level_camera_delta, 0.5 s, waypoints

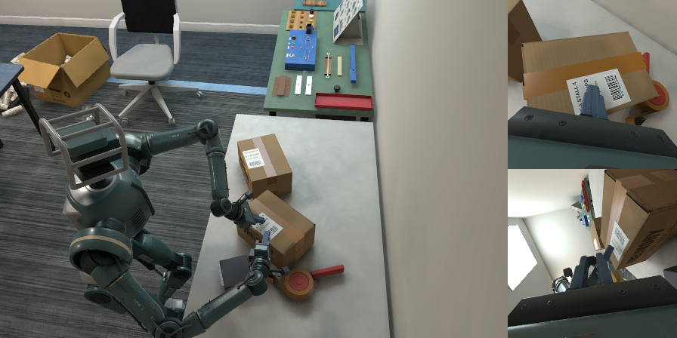R 0 1249 824, 18 21 96, 0 98 -21, 16. L -21 1326 952, 67 71 21, 30 0 -95, 0. Base. Camera 1496, -3 73 68, 100 4 0

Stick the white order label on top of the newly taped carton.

R488431438500500500534 L515512484500500500500 B500500500
